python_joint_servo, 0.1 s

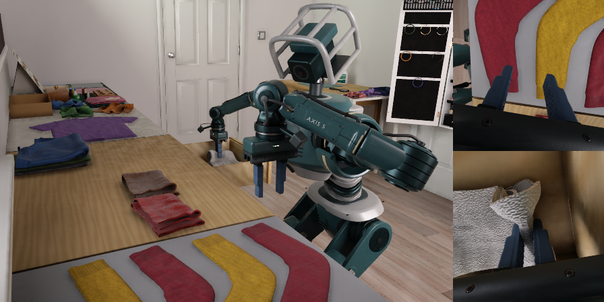R joints 78 121 -107 76 106 -68 -49, 69 -708 711, -1 7 -100, -1 -100 -7, 13. L joints 116 70 -86 113 110 -113 -42, 360 327 980, -1 2 -100, 100 0 -1, 41. Torso joints 241. Base. Camera 777 1071 1337, -37 -88 -30, -92 38 1
right.servo_j([1.357, 2.118, -1.873, 1.334, 1.851, -1.193, -0.860])
right.gripper.move(0.013)
left.servo_j([2.019, 1.223, -1.508, 1.978, 1.916, -1.972, -0.741])
left.gripper.move(0.041)
torso.move(0.241)
base.move(0.000, 0.000, 0.000)

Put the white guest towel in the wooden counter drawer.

right.servo_j([1.358, 2.116, -1.873, 1.330, 1.851, -1.193, -0.862])
right.gripper.move(0.008)
